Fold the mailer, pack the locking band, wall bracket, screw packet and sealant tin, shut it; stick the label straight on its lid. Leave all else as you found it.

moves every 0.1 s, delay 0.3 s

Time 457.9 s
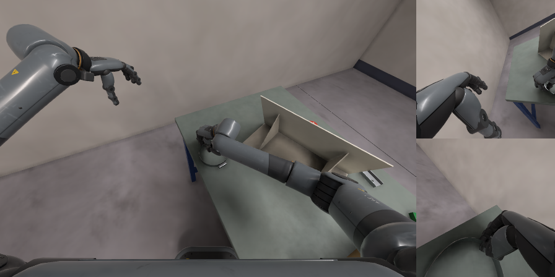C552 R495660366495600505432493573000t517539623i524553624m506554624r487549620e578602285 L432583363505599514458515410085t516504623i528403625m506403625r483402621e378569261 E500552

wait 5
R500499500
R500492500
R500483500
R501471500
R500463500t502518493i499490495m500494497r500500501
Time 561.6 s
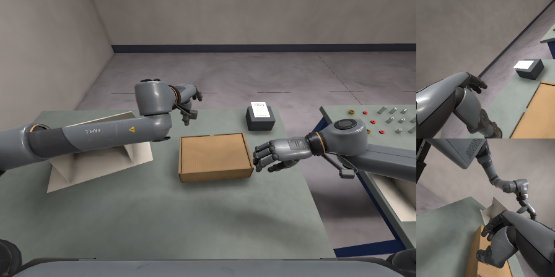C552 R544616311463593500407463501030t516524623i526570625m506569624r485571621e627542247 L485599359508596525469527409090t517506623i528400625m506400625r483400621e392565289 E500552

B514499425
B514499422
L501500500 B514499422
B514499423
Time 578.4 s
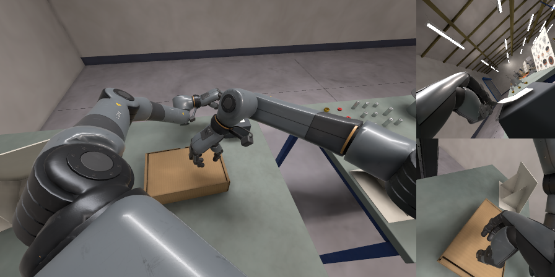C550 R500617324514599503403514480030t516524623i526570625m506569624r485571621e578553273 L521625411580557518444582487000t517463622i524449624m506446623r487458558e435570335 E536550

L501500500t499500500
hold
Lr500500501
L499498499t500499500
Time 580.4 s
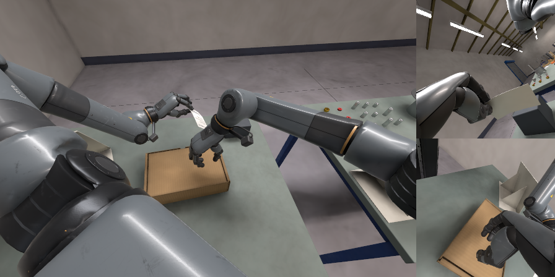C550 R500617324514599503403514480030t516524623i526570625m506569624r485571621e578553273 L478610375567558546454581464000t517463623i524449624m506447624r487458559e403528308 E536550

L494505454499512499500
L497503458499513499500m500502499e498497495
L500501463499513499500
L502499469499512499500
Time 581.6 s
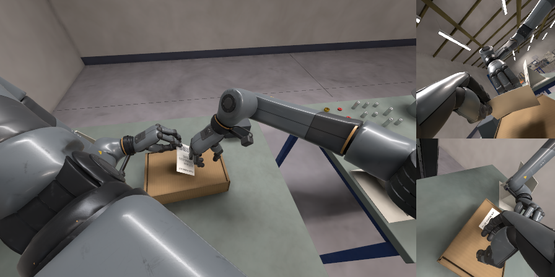C550 R500617324514599503403514480030t516524623i526570625m506569624r485571621e578553272 L473613337579558521446581477000t517463623i524450624m506447624r487458559e403523304 E536550

L499515500
L496515499502501501500
L494514498505502501500
L494512498506502501500
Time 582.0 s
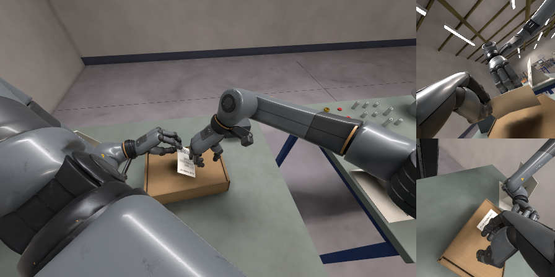C550 R500617324514599503403514480030t516524623i526570625m506569624r485571621e578553273 L473618337579558520449580468000t517463623i524450624m506448624r487459560e402528307 E536550

L495511498505501501500
L497508498504501501500
L498506498503501501500
hold
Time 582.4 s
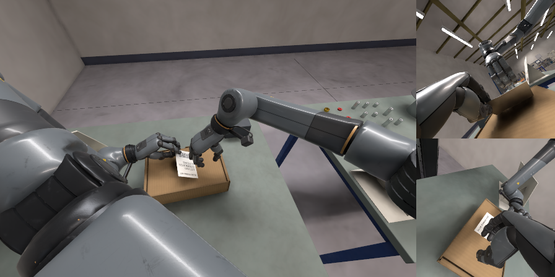C550 R500617324514599503403514480030t516524623i526570625m506569624r485571621e579553273 L470624337578558523447581475000t517463623i524449624m506448624r487459560e401533309 E536550

L500501500
hold
hold
R492506499 L499501500501501501500
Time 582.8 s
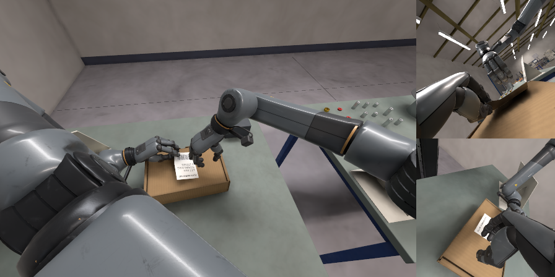C550 R500617324514599503403514480030t516524623i526570625m506569624r485571621e578553273 L469626336578558524446582478000t517463623i524449624m506448624r487459560e401535309 E536550

R484512498 L498503501502502501500
R481514498 L498504501502503500500
R482514499 L498504501501503500500
R487515499
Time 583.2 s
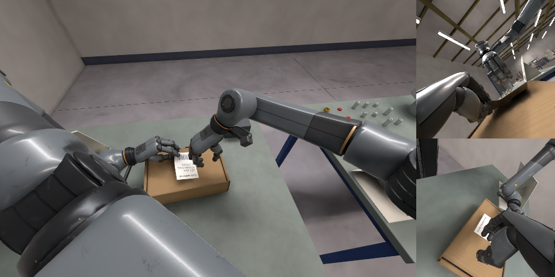C550 R497619324514599503403514480030t516524623i526570625m506569624r485571621e576555274 L469627337578558524446581480000t517463623i524449624m506448624r487459560e401535309 E536550

R494514499 L500501500
R498512498
R500510499
R500508500
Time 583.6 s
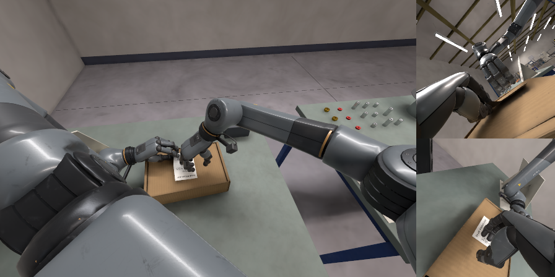C550 R491626323514599503403514480030t516524623i526570625m506569624r485571621e571558275 L469628337579558522445582482000t517463623i524449624m506448624r487459560e401537309 E536550

R500507500
R501507500
hold
Ri500504502m500501501
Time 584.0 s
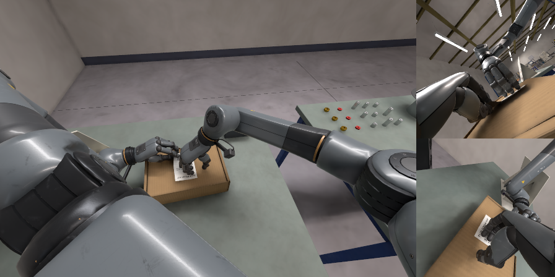C550 R490629323513599503403513480029t516524623i525568624m506569624r485571621e570560275 L469628337579558522445582482000t517463623i524449624m506448624r487459560e401537310 E536550

hold
Ri500505502
Ri501506501
Ri501507501
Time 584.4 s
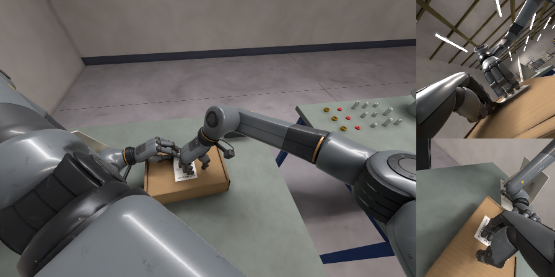C550 R490629323513599502403513480028t516524623i525567624m506569624r485571621e570560275 L469628337579558522445582483000t517463623i524449624m506447624r487459560e401537310 E536550

Rm500501500
Ri501508502
hold
Ri501508502m500501501 L500500501
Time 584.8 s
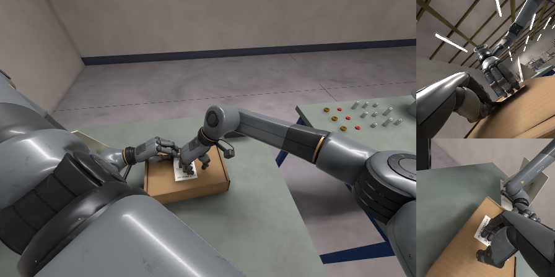C550 R490629323512599502403513480029t516524623i525567624m506570624r485571621e571560275 L469628337579558522445582483000t517463623i524449624m506447624r487459560e401537310 E536550

Ri501509502
Lt500498500i500501500
Ri501509502m500499500 L500499501t500501500i500501500m500501500
Ri501510502 L500498501i500499500m500499500
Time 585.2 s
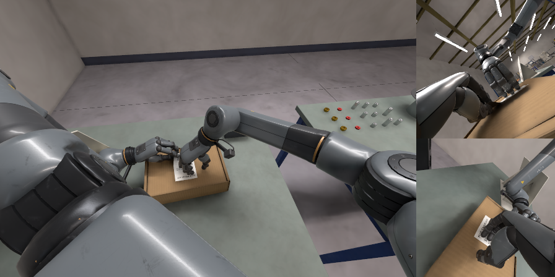C550 R490629323512599502403513480029t516523623i525568624m506570625r485571621e571560275 L469628337579558522445582483000t517463623i524449624m506447624r487459560e401537310 E536550

L500497501t500502500i500498500m500498500
L499497503500499500500t500502500i500497500m500497500
Ri501510502 L498498506500498500500t500503500i500496500m500496500
L496499509500497500500t499509500i501489500m500491500r500501503
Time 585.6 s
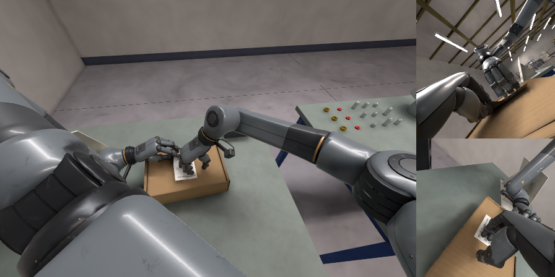C550 R490629323512599502403513480029t516523623i525568625m506570625r485571621e571560275 L469627337579558522445582482000t517464623i524449624m506447624r487459560e401536310 E536550

Ri501510501 L495500511500495500500t498509499r500501505
Ri501510501 L494500513500493500500t496508499i501492500m500494500r500501505
R501508499 L493500513501491500500t494505499r500500504
L492499515501490501500t493503500
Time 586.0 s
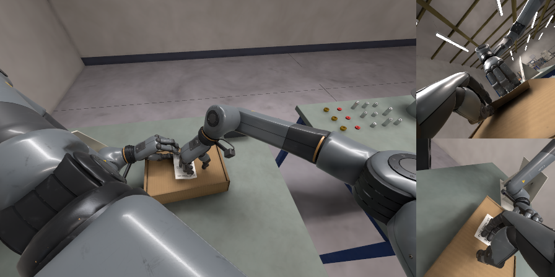C550 R490629324512599503403512481030t516523623i526570625m506570625r485571621e570560275 L468627339578558524446582480013t521470624i525442624m506440624r487460561e401535310 E536550

Ri500505501 L491497519500488501500t491502500
Ri500503501 L491493523500485500500t491500500
Ri500501501 L490489527501483501500t491498499
Ri500499500 L489486528501482501500
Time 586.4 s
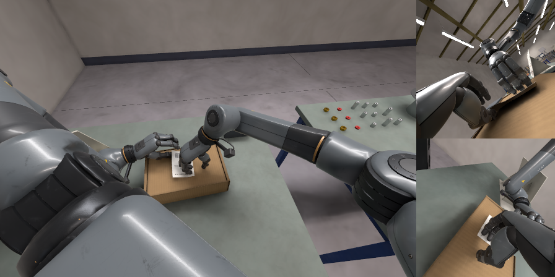C550 R490629324512599502403512481033t516523623i526576625m506570625r485571621e570560275 L466626344574558535449582473024t521477623i525436624m506436624r487460566e401534310 E536550

Ri500499500 L489484528500481500500t499498500
Ri500498500 L489486525500483500500t501498500
L491490521500486500500t502498501
Ri500497500 L494495514500490501500t503498501
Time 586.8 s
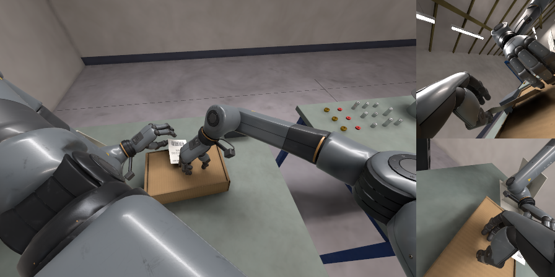C550 R490629323512599502403512481033t516523623i526575625m506570625r485571621e571560275 L461621356563557553457582462023t512475623i525436624m506436624r487460566e402529308 E536550

Ri500496500 Lt503498501
Ri500495500 L500500501500499500500t503499500
Lt503499500
Ri499494500
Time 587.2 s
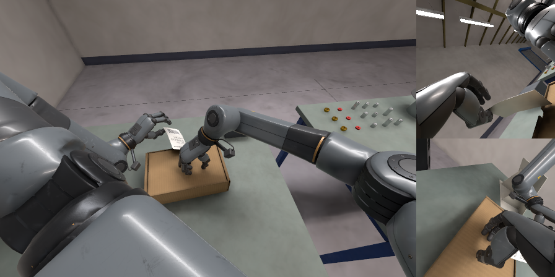C550 R490629323512599502403512481032t516523623i526574625m506570625r485571621e571560275 L458617364552558563464582454021t514473624i525436624m506436624r487460566e403526307 E536550

Ri499494499
Ri499493499 Lt501500500
L502501502
Ri499493499
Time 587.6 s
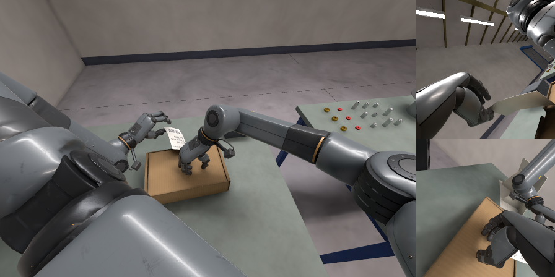C550 R490629323512599502403512481032t516523623i526573625m506570625r485571621e571560275 L458617364552558563465582454020t517472624i525436624m506436624r487460566e403526307 E536550

Lt500501499
Ri499493499
Ri499493499 Lt499501500
Lt499501500
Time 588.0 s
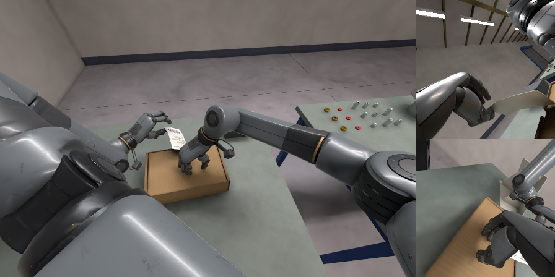C550 R490629323512599502403512481031t516523623i526571625m506570625r485571621e571560275 L458617364552558563465582454020t518472624i525436624m506436624r487460566e403526307 E536550

hold
hold
Ri500498500m500501500 Li500501500m500502500
Ri500499500 Li500504500m500504500
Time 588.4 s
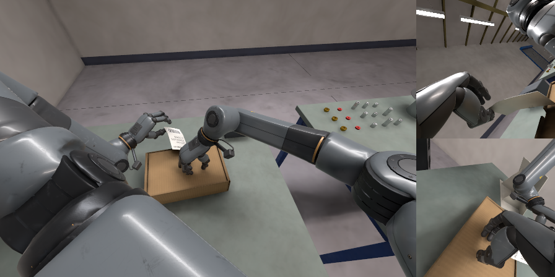C550 R490629323512599502403512481029t516523623i525567624m506570625r485571621e571560275 L458617364552558563465582454021t517473623i525436624m506436624r487460566e403526307 E536550

Ri500500501
Li500504500m500504500
Ri500501500 Li500504500m500504500
Ri500502500 Li500504500m500504500
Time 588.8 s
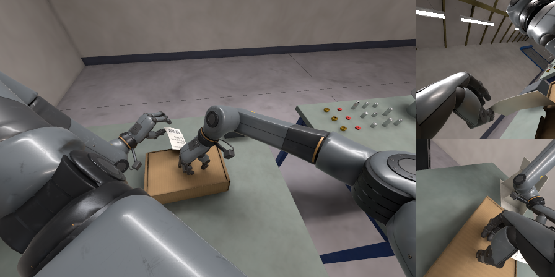C550 R490629323512599502403512480029t516523623i525567624m506570624r485571621e571560275 L458617364552558563465582454018t517474623i525439624m506440624r487460566e403526307 E536550

Li500504500m500504500
Ri500502501 Li500504500m500504500
Ri500503501 Li500504500m500504500
Rm500499500 Lt500499500i500502500m500499500
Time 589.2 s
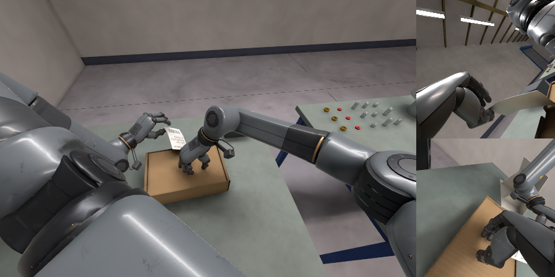C550 R490629323512599502403513480029t516523623i525567624m506570624r485571621e571560275 L458617364552558563465582454013t517473623i524444624m506444624r487460566e403526307 E536550

Ri500504501 Lt500496500m500500499r500500499
Li500499500r500500497
Lt500495500i500501500m500502500
Ri500504501 Lr500500497
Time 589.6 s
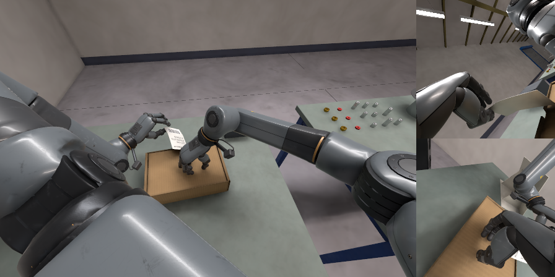C550 R490629323512599502403513480029t516523623i525568624m506570624r485571621e571560275 L458617364552558563465582454010t517472623i524447624m506446624r487460566e403526307 E536550

Ri500505502 Li500502499m500502500r500499498
Lt500497500i500502500m500503500r500499498
Li500502500
Ri500506501 Li500502500
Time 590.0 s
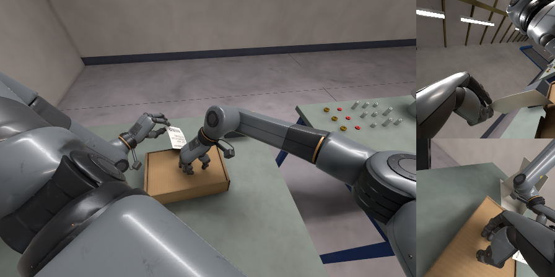C550 R490629323512599502403513480029t516523623i525568624m506570624r485571621e571560275 L458617364552558563465582454004t517468623i524448624m506448624r487460562e403526307 E536550

Lt500498500i500503500m500502500
Lm500502500
Ri501506501 Lt500498499i500502499
Lt500497499i500503499m500502499
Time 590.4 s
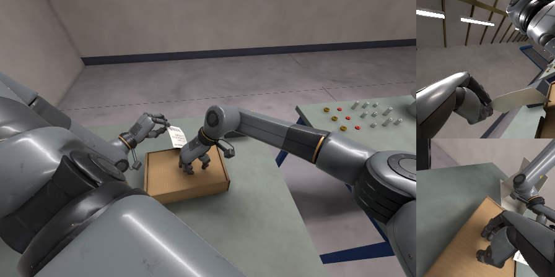C550 R490629323512599502403513480029t516523623i525569624m506570624r485571621e571560275 L458617364552558563465582454000t517465623i524450624m506450624r487459561e403526307 E536550

Ri501507502 Lm500502499
hold
hold
hold
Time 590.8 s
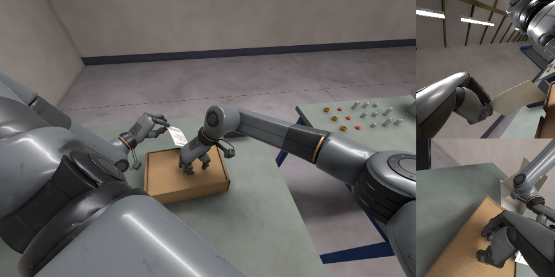C550 R490629323512599502403513480030t516523623i526569624m506570624r485571621e571560275 L458617364552558563465582454000t517465623i524451624m506452624r487459561e403526307 E536550

Ri501508501
hold
hold
hold
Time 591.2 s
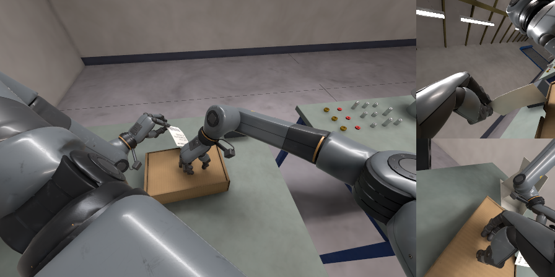C550 R490629323512599502403513480030t516523623i526569625m506570624r485571621e571560275 L458617364552558563465582454000t517465623i524451624m506452624r487459561e403526307 E536550

hold
L499500500i500501500
Ri501508501
L499501501
Ri501509502 L499501501
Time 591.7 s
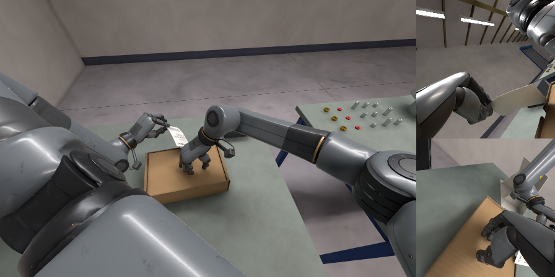C550 R490629323512599502403513480030t516523623i526569624m506570624r485571621e570560275 L458617364552558563465582454000t517465623i524451624m506452624r487459561e403526307 E536550

Lt500496499
R501505500 L500500500
R501499500 L500496501
R502491499 L500491501m500502500
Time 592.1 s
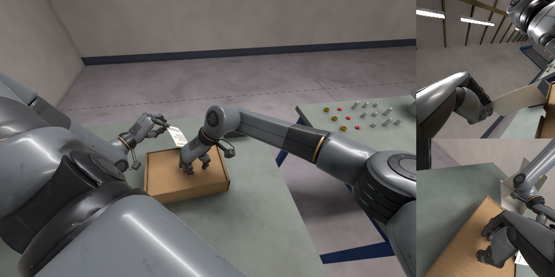C550 R490629323512599502403513480030t516523623i526569625m506570624r485571621e570560275 L457617364552558563465582454000t517465623i524452624m506452624r487459561e403526307 E536550

R509481498 L502488498
R518476498i500496499 L505489493500501500500
R525478498i499493498 L511494485499506499500
R526482499 L516499477497511498500
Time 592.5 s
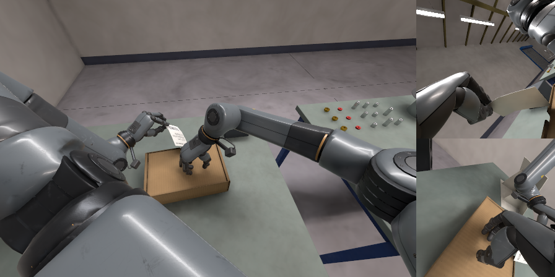C550 R493625323514599503403514480034t516523623i526578626m506570624r485571621e573557274 L458614363552558563465582454000t517465623i524452624m506452624r487459561e404523304 E536550

R516490500i500496499 L518503472496514497500
L519505470495516496500
L519507470495516496500
L518509472496515497500
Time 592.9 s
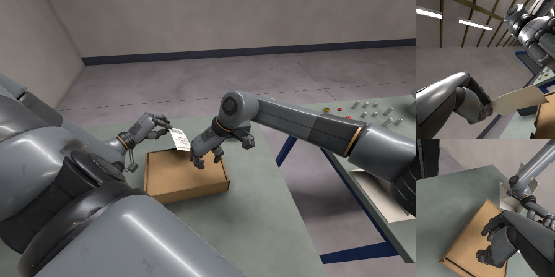C550 R501617322513599503403514480031t516523623i526571624m506570624r485571621e580553272 L464613354562559553460581456000t517465623i524452624m506452625r487459561e403521304 E536550

L512510477497511498500
L506511483499507499500
L501511489
L498512494501501500500
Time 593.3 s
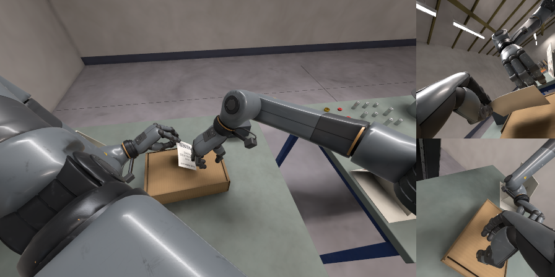C550 R502617322514599503403514480030t516523623i526570624m506570624r485571621e581553272 L472616342573558535455580460000t517465623i524452624m506452625r487459561e403525306 E536550

L496513497502502501500
L495513498503503502500
L495511499504503502500
L496509499504503502500
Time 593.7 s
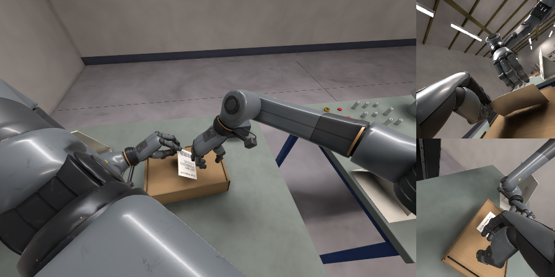C550 R502617322514599503403514480030t516523623i526570624m506570624r485571621e581553272 L471622338574558533454581463000t517465623i524452624m506452625r487459561e402530308 E536550

L497507500503503501500
L498506500503503501500
L499504500
hold
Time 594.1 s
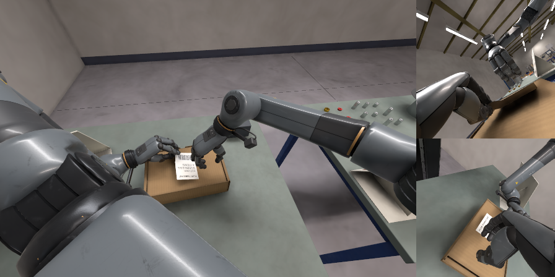C550 R502617322514599503403514480030t516523623i526570624m506570624r485571621e581553272 L469626338575558533450581470000t517465623i524452624m506452625r487459561e401534309 E536550

hold
hold
hold
hold
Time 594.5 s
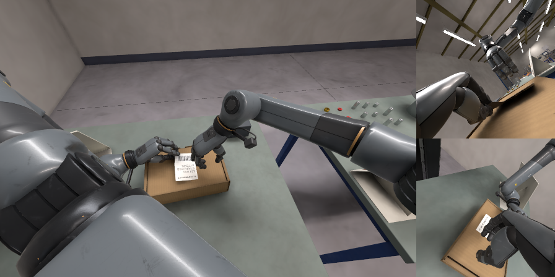C550 R502617322514599503403514480030t516523623i526570624m506570624r485571621e581553272 L469627338575558533449581472000t517465623i524452624m506452625r487459561e401535309 E536550

L500499499
hold
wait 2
R484506496 L499501500501500500500
R468511494 L499503500
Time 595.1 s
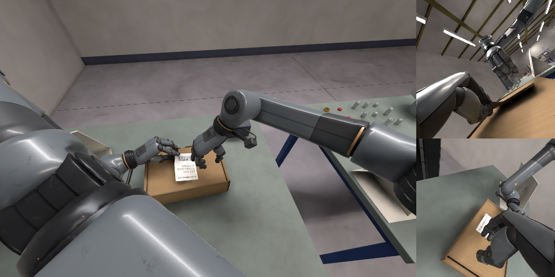C550 R502617322514599503403514480030t516523623i526570624m506570624r485571621e581553272 L469627338575558533449581472000t517465623i524452624m506452625r487459561e401534309 E536550

R464513493 L498504499501501500500
R470513494 L497503500502501501500
R481514496
R491514498
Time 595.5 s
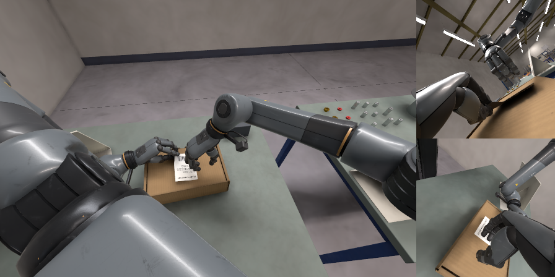C550 R493620321514599503403514480030t516523623i526570624m506570624r485571621e574555274 L469627338575558533449582473000t517465623i524452624m506452625r487459561e401536309 E536550

R497512499
R499510499
R500509499
R500508500
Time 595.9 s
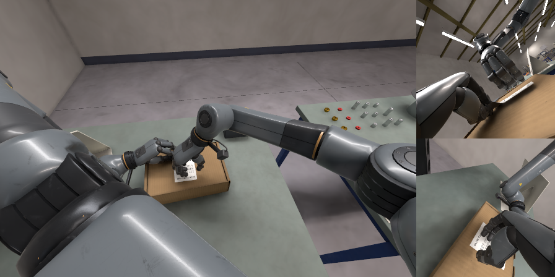C550 R485627319514599503403514480030t516523623i526570624m506570624r485571621e569558275 L468628338574558534448582475000t517465623i524452624m506452625r487459561e401536309 E536550

R501506500
Ri500502501
Ri500503501m500501500 Lm500503499
Ri500504502
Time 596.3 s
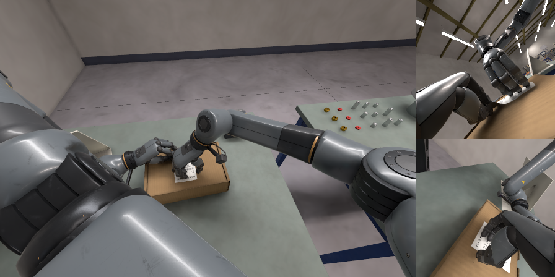C550 R485629319513599503403513480029t516523623i525568624m506569624r485571621e569559276 L468628338574558534448582475000t517465623i524452624m506452625r487459561e401536309 E536550

Lt500497500m500502499
Ri500505502 Lt500499500m500500499
R503506501 L500499500t500501500i500499500m500499500
Ri501507501 L500498500m500498500
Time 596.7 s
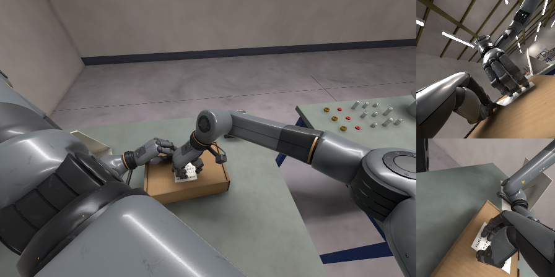C550 R485629319513599502403513480029t516523623i525567624m506570624r485571621e569559276 L468628338574558534448582475000t517465623i524452624m506453624r487459561e401536309 E536550

L500498501t500502500i500497501m500497500
L500498501t500502499i500495501m500497500
Ri501507502 L500498501t500506499i501492500m500492500r500500501
Lt500510500i502484501m500486500r500501503
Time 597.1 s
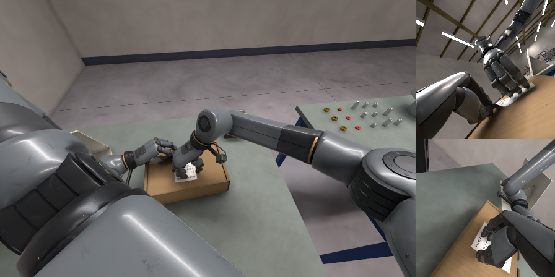C550 R485629319512599502403513480029t516523623i525568624m506570624r485571621e569559276 L468627338574558534448582475000t517467623i523453624m506452624r487459561e401535309 E536550

Ri501508502 L499500502t499511500i501485501r500501504
L498500503t499509500i501489500
L497501505r500500502
Ri501509501 L496501506t498507501
